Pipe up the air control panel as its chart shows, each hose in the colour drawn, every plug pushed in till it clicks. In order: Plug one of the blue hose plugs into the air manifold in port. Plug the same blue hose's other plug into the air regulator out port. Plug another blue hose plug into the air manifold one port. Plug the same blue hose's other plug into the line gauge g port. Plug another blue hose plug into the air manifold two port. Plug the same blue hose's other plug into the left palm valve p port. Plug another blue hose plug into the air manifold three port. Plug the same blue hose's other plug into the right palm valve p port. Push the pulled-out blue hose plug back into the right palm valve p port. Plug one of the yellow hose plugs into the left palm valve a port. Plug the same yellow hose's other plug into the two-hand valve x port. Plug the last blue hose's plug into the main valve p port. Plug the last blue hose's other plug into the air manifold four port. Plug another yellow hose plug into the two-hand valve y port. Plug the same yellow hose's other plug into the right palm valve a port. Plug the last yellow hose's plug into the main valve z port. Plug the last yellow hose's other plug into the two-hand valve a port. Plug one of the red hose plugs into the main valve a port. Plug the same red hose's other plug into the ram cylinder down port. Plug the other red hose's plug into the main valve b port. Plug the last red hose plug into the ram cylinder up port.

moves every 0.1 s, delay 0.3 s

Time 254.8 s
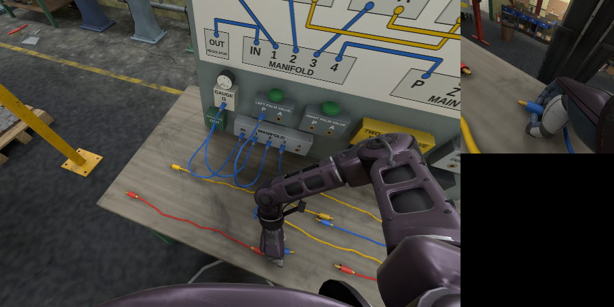C556 R535663272536593489476497403009t514520591i515548592m505536562r492534555l482532550e571581299 E502556

Rt502521491i503484487m500500498r500500498l500501498
Rt503524488i505482484m500500497r500500497l501500498
Rt502518492i503484489l501500498
Rm500500497r500500498l500500498
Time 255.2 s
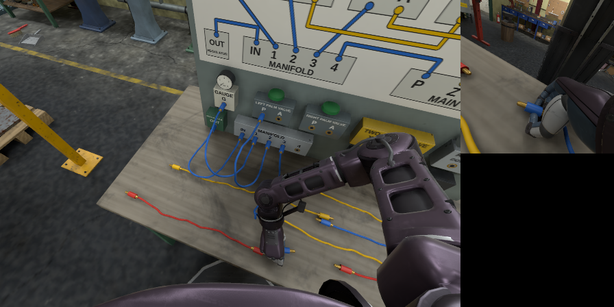C556 R535663272536593489476497403006t514522590i516545591m505536561r492534555l482532550e571581299 E502556

Rt502512494i503487491r500500498l500500498
Rt501510495i502488492m500500497r500500498l500500498
Rr500500498l500501498
Rt501509495m500500497r500500498
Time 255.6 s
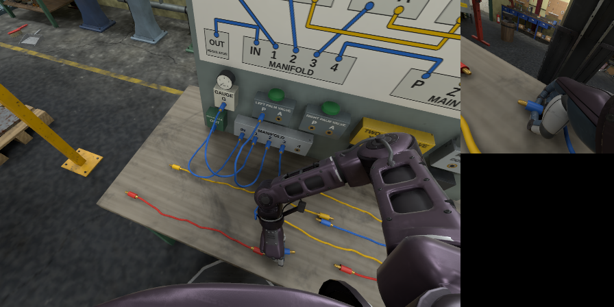C556 R535663272536593489476497403004t514525591i516546592m505536558r492534552l482533547e571581299 E502556

R500491499500502500500
R500476500499506500500m500501498r500501498l500501499e512483501
R500469502499510500500
R500475505499514499500t501511494i503486490l500501499
